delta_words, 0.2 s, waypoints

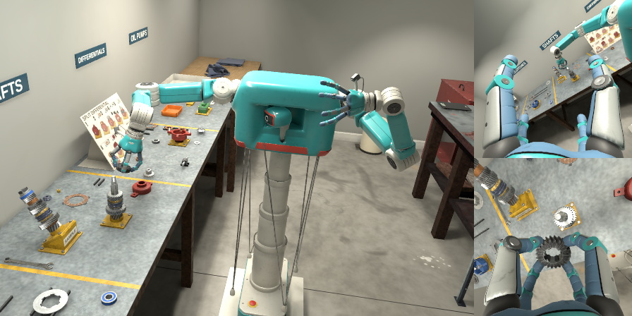R -372 697 1327, -32 94 -9, 93 33 16, 44, tips 0 -29 122, 29 0 122, 0 29 122, -29 0 122. L 305 392 1260, -98 14 12, 10 -12 99, 126, tips 0 73 123, 73 0 123, 0 -73 123, -73 0 123. Base. Camera 957, 3 43 90, 100 -6 0

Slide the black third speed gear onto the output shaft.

R left 3 down 6 away 1 tipaway 2 tipright 7 close 15t500533480i457500469m500456468r543500468 L right 0 B500500500
